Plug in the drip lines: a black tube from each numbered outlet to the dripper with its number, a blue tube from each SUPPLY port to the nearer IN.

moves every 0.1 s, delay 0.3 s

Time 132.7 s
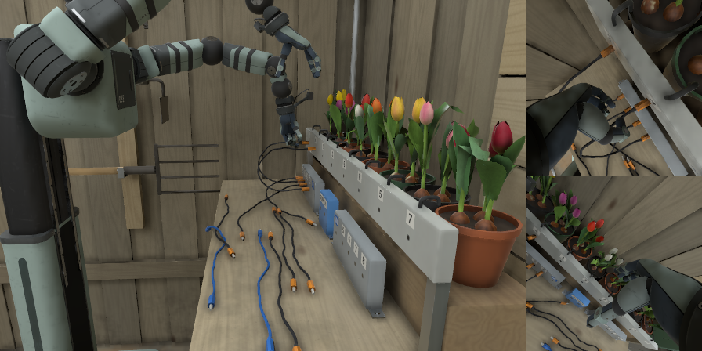C515 R523497499499600500600501505081t513490603i518589604m503590605r489590602e460445445 L529554562533577445513439422013t514478591i514443591m506463562r492466556e456475572

L488495468511515498500
L495497460511515497500
L498497457511515497500
L499497456511516496500
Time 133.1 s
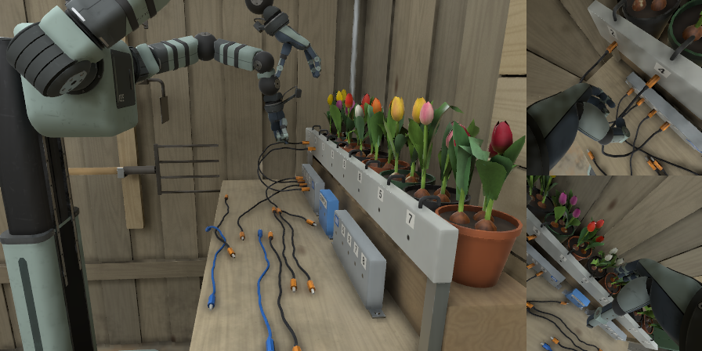C515 R522497499499600500600501505081t513490603i518589604m503590605r489590602e460445444 L519552556523584452494452413015t514480591i514442591m506463562r492466556e451472577

L498498457510516495500
L498500458510516494500
L498504460509515493500e517503474
L498510464509515493500
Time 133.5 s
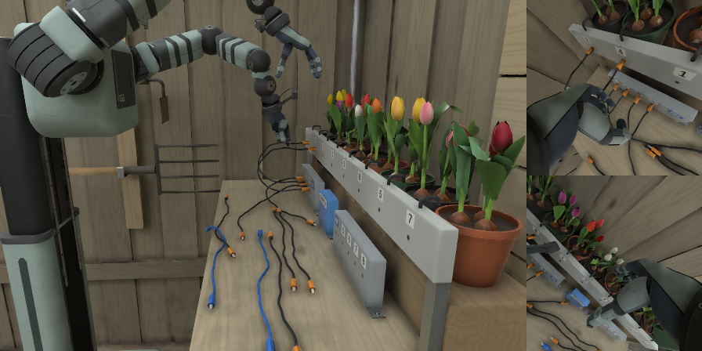C515 R523497499499600500600501505081t513490603i518589604m503590605r489590602e460445444 L518551539518590461470467410017t514481591i514440591m506463562r492466556e456467569

L498516468508515492500
L498522472508516492500
L498528475507516491500
L499534478507515490500
